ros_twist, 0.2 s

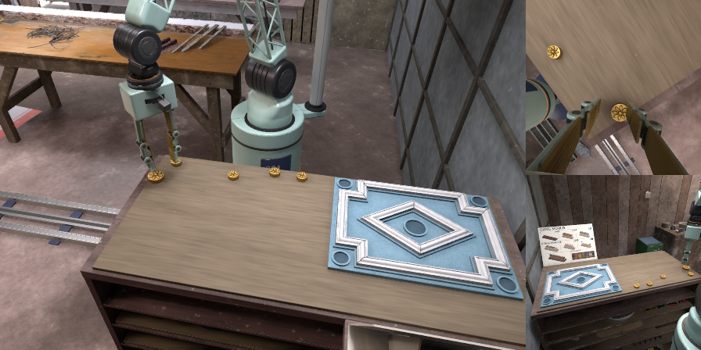R 328 -415 97, 2 2 -100, 37 -93 -1, 58. Base. Camera 1277 -378 786, -74 21 -64, 26 96 1

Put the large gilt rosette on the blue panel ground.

twist: {linear: {x: -0.047, y: -0.088, z: -0.078}, angular: {x: 0.01, y: 0.01, z: -0.02}}
gripper: {position: 0.058}
cmd_vel: {linear: {x: 0.000, y: 0.000}, angular: {z: 0.00}}
